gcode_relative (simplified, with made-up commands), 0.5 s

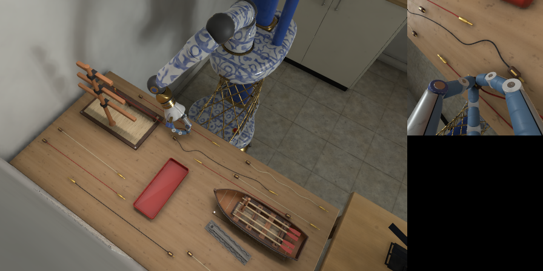R 538 39 51, 2 57 -82, -1 -82 -57, 6, tips 0 -9 145, 11 4 144, -12 4 144. Base. Camera 1037 388 1152, -42 -22 -88, -55 83 6

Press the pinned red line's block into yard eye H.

G91 G1 X-6.1 Y-24.3 Z51.0 A-2.3 B0.6 C-8.6 S0.0
M100 (index) -1.2 0.4 -1.0
M100 (middle) 1.4 0.9 -1.3
